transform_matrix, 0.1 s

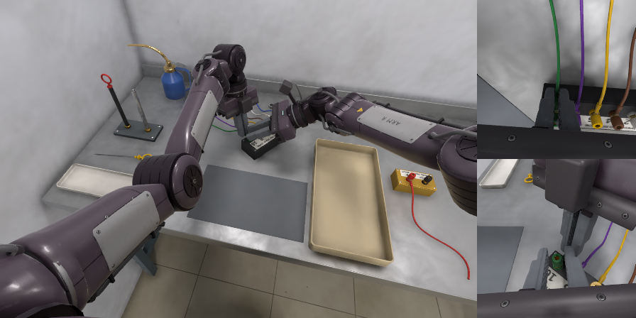R 641 99 70, -10 83 -54, 99 12 0, 20. L 659 129 52, -16 -21 -96, 80 -60 0, 5. Camera 133 18 570, 62 15 -77, 23 -97 0
right matrix: -0.063 0.993 -0.104 0.641 0.541 0.121 0.832 0.099 0.839 -0.004 -0.545 0.070; gripper: 0.020
left matrix: 0.582 0.797 -0.159 0.659 0.769 -0.604 -0.211 0.129 -0.264 0.001 -0.964 0.052; gripper: 0.005

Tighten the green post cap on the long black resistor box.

right matrix: -0.064 0.993 -0.096 0.640 0.540 0.116 0.834 0.099 0.839 0.001 -0.544 0.070; gripper: 0.014
left matrix: 0.583 0.797 -0.159 0.660 0.769 -0.604 -0.210 0.129 -0.264 0.001 -0.965 0.053
